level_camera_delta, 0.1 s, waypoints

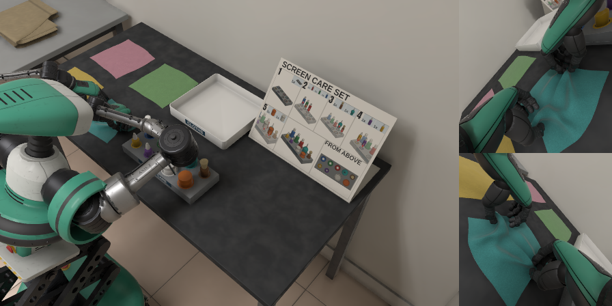R -389 1109 1097, 3 100 2, 31 -3 95, 0, tips 17 45 122, 22 58 125, 4 57 124, -12 53 122, -28 55 109. L -492 1110 1193, 1 100 1, -92 2 -40, 30, tips 16 -28 123, 21 -72 125, 4 -73 124, -12 -69 122, -28 -71 109. Base. Camera 1124, 1 75 66, 100 -1 0

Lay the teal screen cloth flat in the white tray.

R500501500500502500500t500513495i499489496m500496498r500500500l500501500 L501498501499500504506t499507502i500500501m500500500r500496500l500496500
